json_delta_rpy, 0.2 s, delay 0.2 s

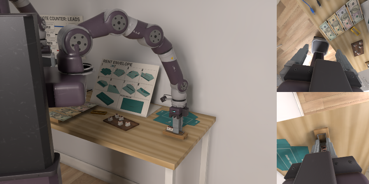R 203 -622 37, 0 0 -100, -74 67 0, 24. L 488 9 290, 0 0 -100, 0 -100 0, 94. Base. Camera -897 -263 614, 94 -15 -32, -16 -99 -1

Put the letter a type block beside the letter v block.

{"right": {"position": {"x": 3.5, "y": 6.4, "z": 14.6}, "rotation": {"roll": -0.2, "pitch": -0.3, "yaw": 4.5}}}
